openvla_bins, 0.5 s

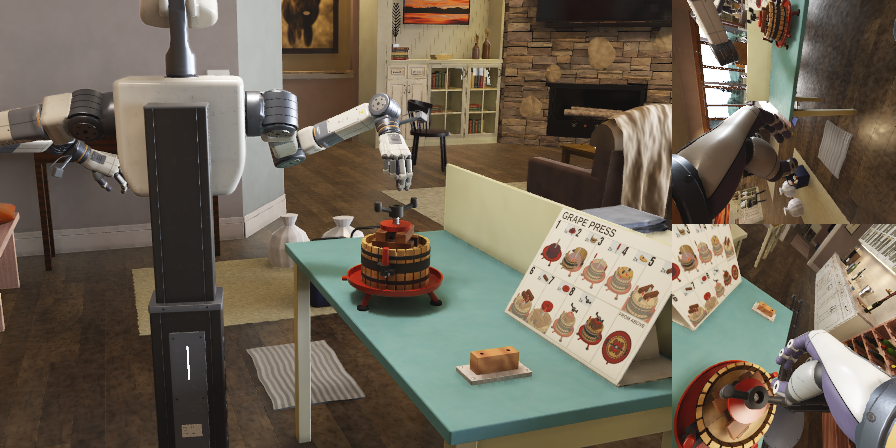R 175 -106 1903, 3 97 23, 20 22 -96, 23, tips 15 28 125, 24 66 126, 6 66 126, -10 40 66, -21 40 59. L -663 -109 2135, 10 59 80, -99 -2 13, 32, tips 15 -23 125, 23 -70 125, 7 -71 126, -10 -40 66, -22 -39 60. Base. Camera 714, 0 -97 -25

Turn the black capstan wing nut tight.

124 115 102 64 149 129 61 128 128 128 128 128 128 128 128 128 128 128 128 128 128 128 128 128 128 128 128 128 85 128 128 128 128 128 128 128 128 128 128 128 128 128 128 128 128 128 128
